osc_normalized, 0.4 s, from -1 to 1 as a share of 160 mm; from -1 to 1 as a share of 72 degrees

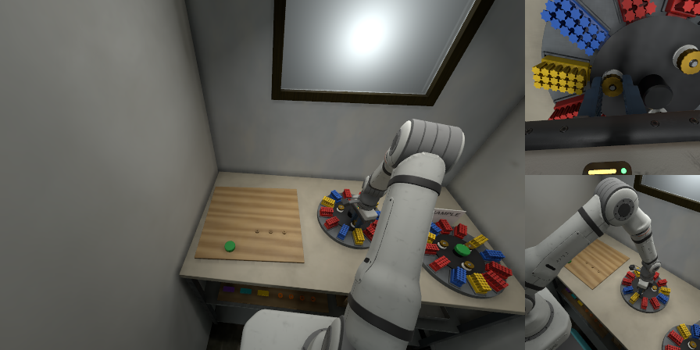R 564 -193 53, 0 0 -100, 96 29 0, 24. Base. Camera 7 158 807, 73 7 -67, 10 -99 0

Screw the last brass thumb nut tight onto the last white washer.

[0.002, 0.001, -0.001, 0.000, 0.000, -0.704, 0.70, 0.000, 0.000, 0.000]
